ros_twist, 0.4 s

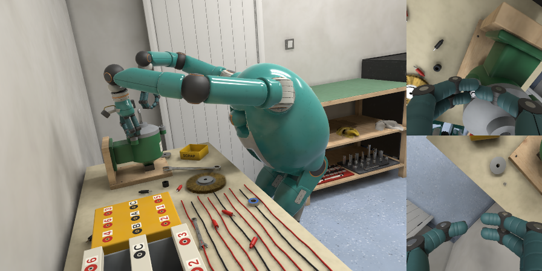R 487 -262 1014, -1 -1 -100, 72 70 -1, 17, tips 0 -18 129, 12 17 130, -12 16 131. L 612 74 985, -7 -11 -99, 35 -93 7, 0, tips 0 10 129, 12 -2 128, -12 -11 131. Base. Camera 631 1170 1282, -25 -92 -29, -95 29 -12

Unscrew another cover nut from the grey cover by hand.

right_twist: {linear: {x: 0.000, y: 0.000, z: 0.000}, angular: {x: 0.00, y: 0.00, z: 0.00}}
right_gripper: {position: 0.017}
right_thumb: {thumb_x: 0.000, thumb_y: 0.000, thumb_z: 0.000}
right_index: {index_x: 0.000, index_y: 0.000, index_z: 0.000}
right_middle: {middle_x: 0.000, middle_y: 0.000, middle_z: 0.000}
left_twist: {linear: {x: -0.010, y: 0.007, z: 0.002}, angular: {x: 0.13, y: 0.23, z: 2.15}}
left_gripper: {position: 0.000}
left_thumb: {thumb_x: 0.000, thumb_y: -0.003, thumb_z: -0.003}
left_index: {index_x: 0.000, index_y: 0.004, index_z: -0.002}
left_middle: {middle_x: 0.000, middle_y: 0.005, middle_z: -0.002}
cmd_vel: {linear: {x: 0.000, y: 0.000}, angular: {z: 0.000}}
